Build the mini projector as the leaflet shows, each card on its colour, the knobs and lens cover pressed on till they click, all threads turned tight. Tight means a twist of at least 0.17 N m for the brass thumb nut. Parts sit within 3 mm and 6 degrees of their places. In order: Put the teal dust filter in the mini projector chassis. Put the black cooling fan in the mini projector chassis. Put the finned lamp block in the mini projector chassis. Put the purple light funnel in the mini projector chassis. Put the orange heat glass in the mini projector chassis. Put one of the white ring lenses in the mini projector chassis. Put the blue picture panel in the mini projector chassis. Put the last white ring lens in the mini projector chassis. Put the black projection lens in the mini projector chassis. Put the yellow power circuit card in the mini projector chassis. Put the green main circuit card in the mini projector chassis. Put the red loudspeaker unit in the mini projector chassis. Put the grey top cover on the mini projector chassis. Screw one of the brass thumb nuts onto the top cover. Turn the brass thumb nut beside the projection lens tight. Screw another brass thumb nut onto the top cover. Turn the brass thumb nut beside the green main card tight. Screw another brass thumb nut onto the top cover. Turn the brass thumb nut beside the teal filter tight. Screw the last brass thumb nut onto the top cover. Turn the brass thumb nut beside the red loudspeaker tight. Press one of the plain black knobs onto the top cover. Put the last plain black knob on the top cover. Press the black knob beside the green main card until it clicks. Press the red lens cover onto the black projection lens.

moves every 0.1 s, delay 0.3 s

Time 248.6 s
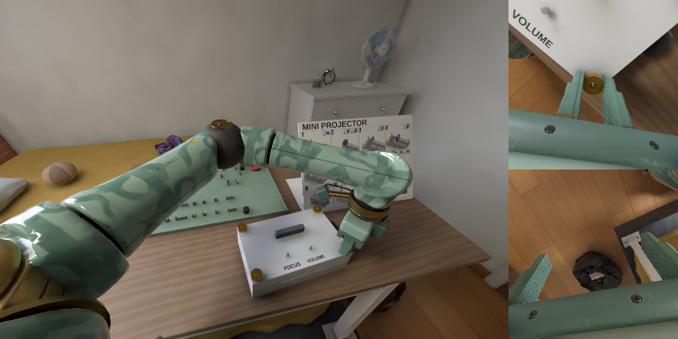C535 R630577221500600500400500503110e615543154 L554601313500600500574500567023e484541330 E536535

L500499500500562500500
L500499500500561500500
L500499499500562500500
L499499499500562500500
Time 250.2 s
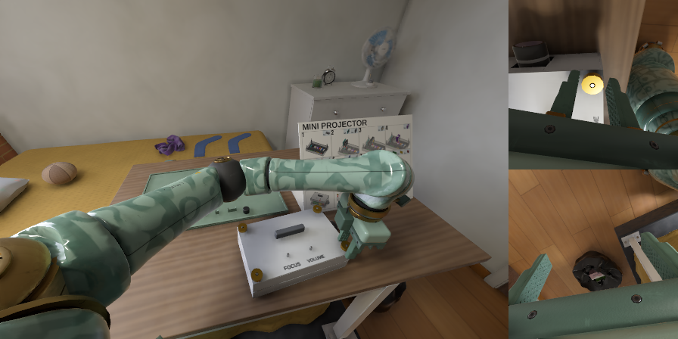C535 R630577221500600500400500503110e615543154 L554601313500600500510500400033e484559327 E536535

L499499500500438500500
L499499500500438500500
L499499500500438500500
L500499500500439500500
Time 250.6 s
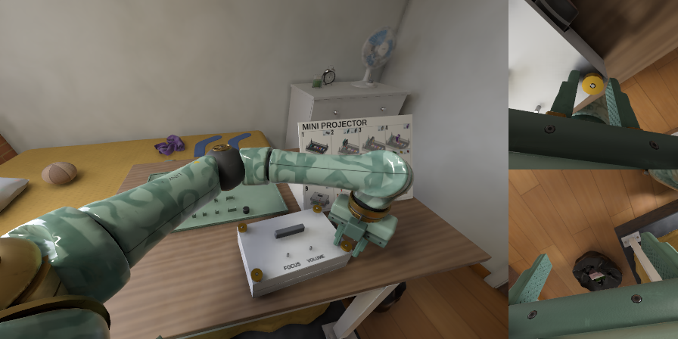C535 R630577221500600500400500503110e615543154 L554601313500600500582500443033e484552329 E536535

L500499500500439500500
L500499499500438500500
L499499499500438500500
L499499500500439500500
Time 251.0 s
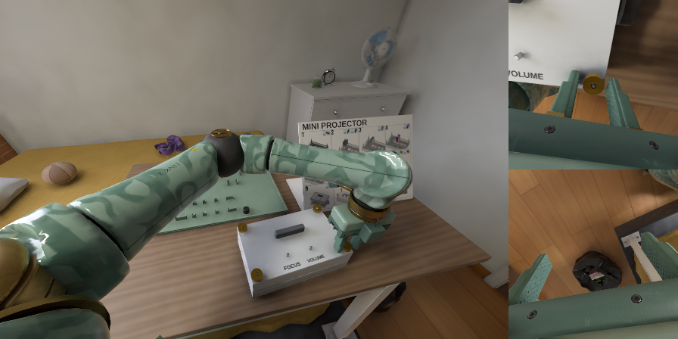C535 R630577221500600500400500503110e615543154 L554601313500600500596500529033e484544330 E536535

L500499500500439499500
L500499499500439499500
L499500499500439500500
L499499500499438500500
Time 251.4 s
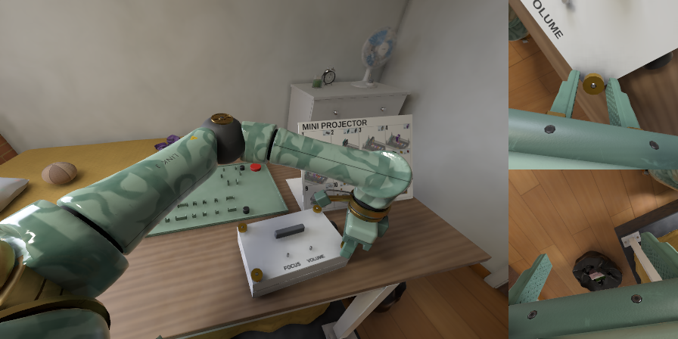C535 R630577221500600500400500503110e615543154 L554601313500600500537500593033e484537329 E536535

L500499500500438500500
L500499500500438500500
L500499500500439500500
L499499500500439499500
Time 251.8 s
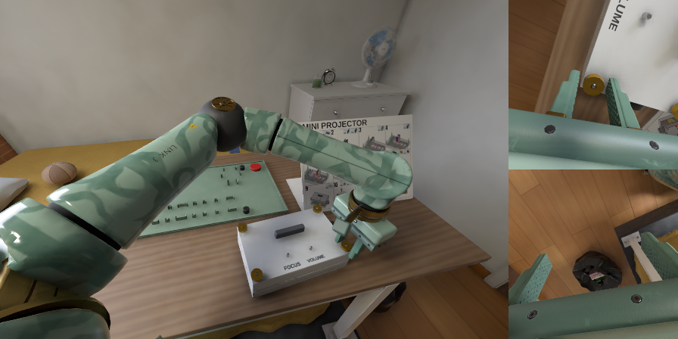C535 R630577221500600500400500503110e615543154 L554601313500600500451500587033e485529328 E536535

L499499500500443499493
L499499499500463500500
L500499499500485500493
L500500500
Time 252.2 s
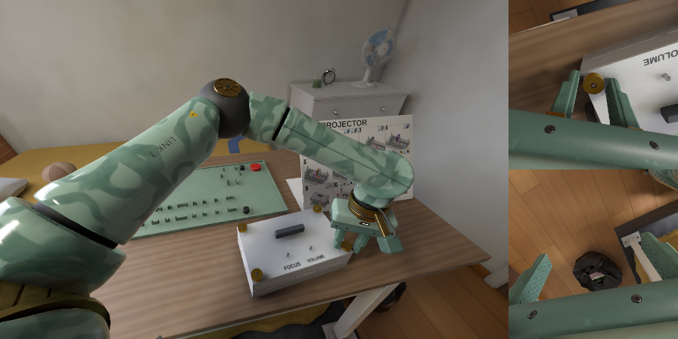C535 R630577221500600500400500503110e615543154 L554601313500600500401500517033e487521325 E536535

L500500500500505500500
L500500500500526500500
L500500500500548500493
L500500500500559500504
